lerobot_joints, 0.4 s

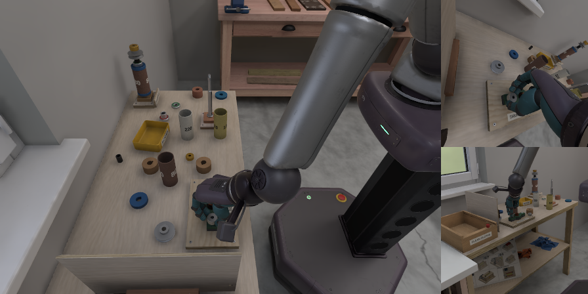R joints -30 55 6 100 98 -38 -42, 525 203 57, 1 0 -100, 85 -53 1, 21, tips 15 27 125, 23 63 125, 6 63 125, -10 40 66, -21 39 60. Torso joints 648. Base. Camera 506 493 572, 0 -71 -70, -100 -1 2
{"j1.pos": -30.4, "j2.pos": 54.9, "j3.pos": 5.7, "j4.pos": 100.0, "j5.pos": 97.9, "j6.pos": -38.5, "j7.pos": -41.5, "grip.pos": 22, "thumb_x.pos": 15.3, "thumb_y.pos": 26.7, "thumb_z.pos": 124.5, "index_x.pos": 23.4, "index_y.pos": 62.9, "index_z.pos": 125.1, "middle_x.pos": 6.0, "middle_y.pos": 62.8, "middle_z.pos": 125.0, "ring_x.pos": -9.9, "ring_y.pos": 40.1, "ring_z.pos": 65.8, "little_x.pos": -21.5, "little_y.pos": 38.8, "little_z.pos": 59.6, "t1.pos": 648.1, "forward.pos": 0.0, "left.pos": 0.0, "turn_left.pos": 0.0}

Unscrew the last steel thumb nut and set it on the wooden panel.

{"j1.pos": -17.0, "j2.pos": 52.2, "j3.pos": 10.0, "j4.pos": 109.3, "j5.pos": 39.8, "j6.pos": -23.3, "j7.pos": -30.8, "grip.pos": 0, "thumb_x.pos": 17.2, "thumb_y.pos": 52.5, "thumb_z.pos": 116.4, "index_x.pos": 22.4, "index_y.pos": 52.9, "index_z.pos": 121.9, "middle_x.pos": 5.7, "middle_y.pos": 51.6, "middle_z.pos": 120.3, "ring_x.pos": -9.9, "ring_y.pos": 40.0, "ring_z.pos": 61.1, "little_x.pos": -20.2, "little_y.pos": 39.8, "little_z.pos": 54.9, "t1.pos": 648.1, "forward.pos": 0.0, "left.pos": 0.0, "turn_left.pos": 0.0}
